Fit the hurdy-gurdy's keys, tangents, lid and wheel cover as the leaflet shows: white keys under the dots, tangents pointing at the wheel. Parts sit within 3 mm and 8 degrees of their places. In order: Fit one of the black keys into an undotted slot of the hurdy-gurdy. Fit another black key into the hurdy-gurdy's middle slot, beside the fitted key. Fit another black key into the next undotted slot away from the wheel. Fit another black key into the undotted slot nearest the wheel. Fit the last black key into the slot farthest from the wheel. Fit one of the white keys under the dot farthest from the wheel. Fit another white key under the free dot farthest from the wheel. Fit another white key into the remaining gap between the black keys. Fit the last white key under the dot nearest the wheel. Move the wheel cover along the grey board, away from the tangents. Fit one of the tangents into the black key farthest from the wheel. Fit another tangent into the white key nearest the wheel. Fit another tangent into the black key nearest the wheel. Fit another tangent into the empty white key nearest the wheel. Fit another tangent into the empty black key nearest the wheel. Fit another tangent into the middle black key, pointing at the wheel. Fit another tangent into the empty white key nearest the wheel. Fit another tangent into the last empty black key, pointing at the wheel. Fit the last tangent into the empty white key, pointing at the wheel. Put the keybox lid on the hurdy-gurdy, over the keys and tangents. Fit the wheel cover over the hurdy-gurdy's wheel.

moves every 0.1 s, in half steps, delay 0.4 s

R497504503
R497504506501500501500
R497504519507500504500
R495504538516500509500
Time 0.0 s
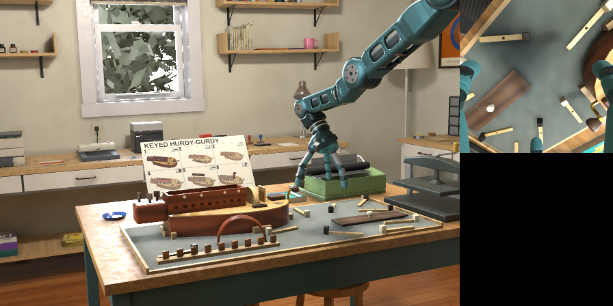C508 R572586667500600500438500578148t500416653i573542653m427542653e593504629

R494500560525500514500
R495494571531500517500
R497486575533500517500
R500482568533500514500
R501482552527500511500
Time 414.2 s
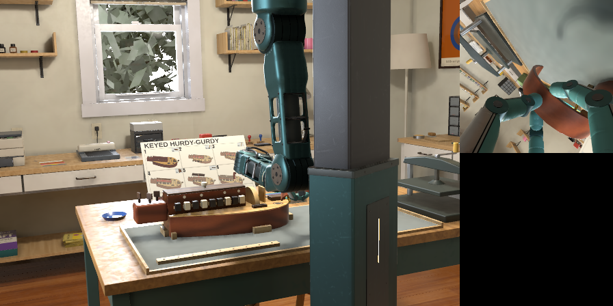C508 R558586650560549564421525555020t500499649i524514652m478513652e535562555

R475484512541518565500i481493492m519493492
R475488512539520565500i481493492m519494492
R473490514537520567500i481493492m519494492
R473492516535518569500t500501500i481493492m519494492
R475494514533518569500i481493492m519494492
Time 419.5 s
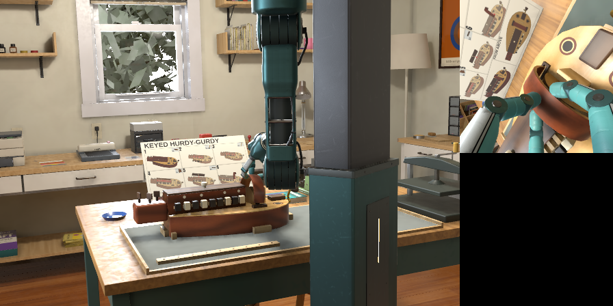C508 R515582688468576557520564426021t500498650i524514651m478513652e529563569

R500506496i480494492m520495491
R500510496i480494492m520495491
Ri480494492m520495491
R498508494i480494492m520495491
R500508494i480494492m520495491
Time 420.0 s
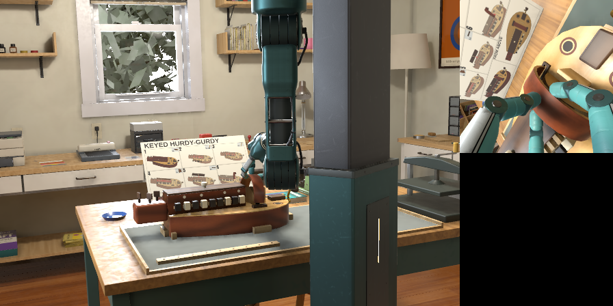C508 R515582688468576557520564426021t500498650i524514651m478513652e529563569

R502506496i480494492m520495491
R504504496502500498500i480494492m520495491
R504502496i480494492m520495491
R498504496502500494500i480494492m520495491
R492506493503500488500i480494491m520495491
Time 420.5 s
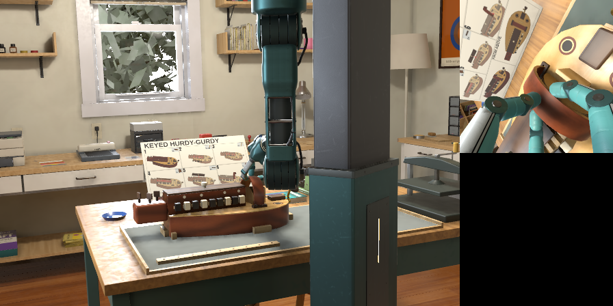C508 R515584688468575557520565426021t500498650i524514651m478513652e529563569

R489508491505500486500i480494491m520495491
R487508489505500486500i480494491m520495491
R489508491505500490500i480494491m520496491
R494508494i480494491m520496491
R498508494i480494491m520495491
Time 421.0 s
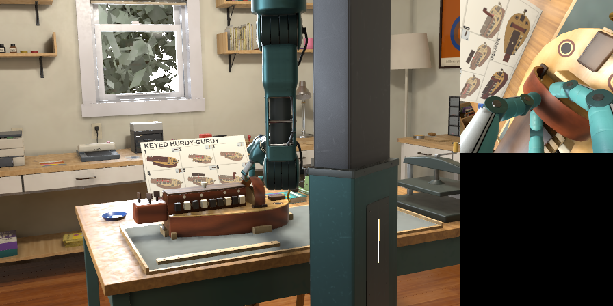C508 R516584688471576559522565427021t500498650i525514651m478513651e529563568

Ri480494492m520495492
Ri480494492m520495492
Ri480494492m520495492
Ri480494492m521495491
Ri490497496m511498496
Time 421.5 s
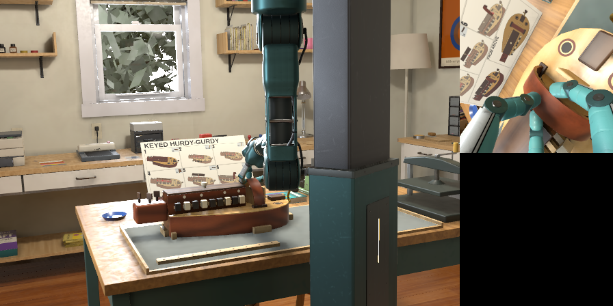C508 R513586687477576561528565429021t500498650i524514651m478513651e529563566

Ri499500500m501500500
Rt500499500i501500500m499500500
Rt500498500i501501500m499501500
Rt500497500i501501500m499501500
Rt500496501i502501500m498501500
Rt500484502i508504500m492505500
Rt500473502i512507500m487507500
Rt500476501m484509500
Rt500486501i505503501m484509501
Rt500494500i501500500m484509501
Ri498499500m484509501
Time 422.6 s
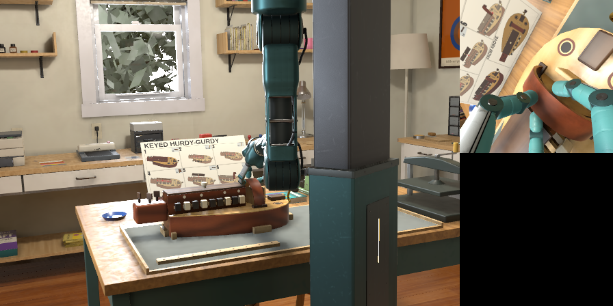C508 R513586687477576561528565429029t500493650i528516652m475515652e529563566

Rt500499500i497498500m483510501
R493508491i496498501m482510502
Ri496498501m481511502
Ri496498500m481511502
Ri496498500m480512502
